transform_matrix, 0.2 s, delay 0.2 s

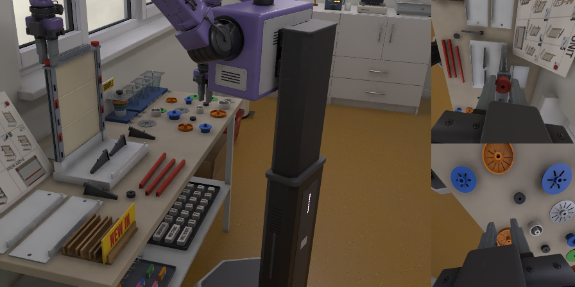R 444 -260 863, 1 0 -100, 100 0 1, 27. L 498 440 1154, 0 -1 -100, 97 24 0, 26. Base. Camera -675 1284 1521, 52 -75 -41, -82 -58 3
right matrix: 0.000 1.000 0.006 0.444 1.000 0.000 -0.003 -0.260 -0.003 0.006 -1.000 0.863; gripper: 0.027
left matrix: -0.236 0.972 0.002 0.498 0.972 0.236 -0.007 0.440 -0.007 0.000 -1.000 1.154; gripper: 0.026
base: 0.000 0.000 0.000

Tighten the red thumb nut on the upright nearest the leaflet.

left matrix: 0.274 0.962 -0.002 0.498 0.962 -0.274 -0.006 0.440 -0.006 0.000 -1.000 1.154; gripper: 0.000
